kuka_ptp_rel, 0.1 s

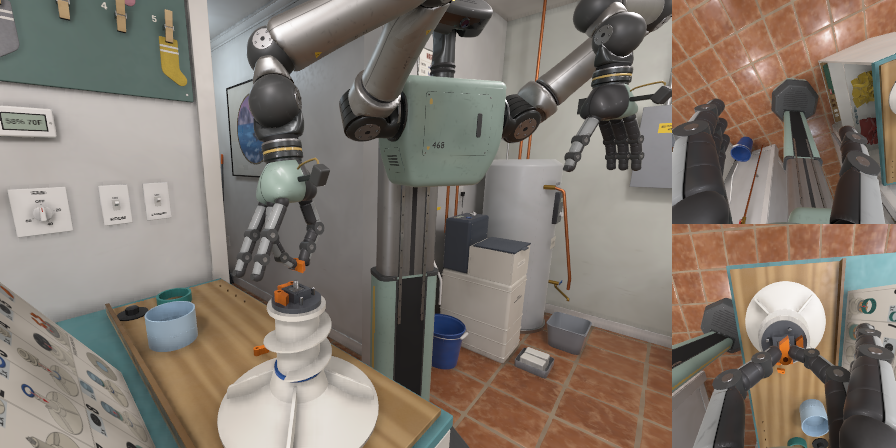R joints 121 -5 109 123 68 13 -144, 389 -465 278, 14 8 -99, 47 -88 -1, 6, tips 0 -12 145, 23 85 143, 0 12 146, -23 87 141. L joints 144 37 -115 131 -69 38 -88, 381 153 412, 0 0 -100, 0 -100 0, 126, tips 0 76 145, 23 -74 147, 0 -74 147, -23 -74 147. Torso joints 920. Base. Camera 856 -541 425, -94 28 -20, 28 96 -1

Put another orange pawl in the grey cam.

R: PTP_REL {A1 -0.77, A2 -0.23, A3 0.90, A4 -1.40, A5 -0.01, A6 -0.22, A7 0.55}
R: GRIP(0.0)
L: PTP_REL {A1 0.08, A2 0.09, A3 0.06, A4 0.16, A5 0.00, A6 0.03, A7 0.10}
